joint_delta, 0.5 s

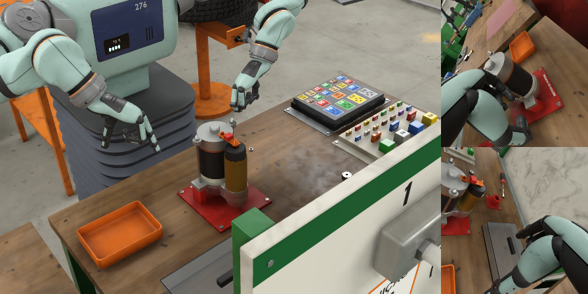R joints 57 74 -29 120 111 -88 42, 454 -212 260, 0 0 -100, 76 65 0, 60, tips 13 -11 103, 13 88 104, 5 37 63. L joints 96 75 -94 128 109 -40 3, 382 115 168, 1 1 -100, -25 97 0, 15, tips 14 -20 91, 14 -59 92, 6 -37 62. Torso joints 278. Base. Camera 1133 -520 795, -64 48 -60, 62 79 -3

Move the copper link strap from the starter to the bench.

R501501501500501500500499t500500500i500501500m500500500 L541317573281714378367501t500501501i500500500m500500500 B500500500
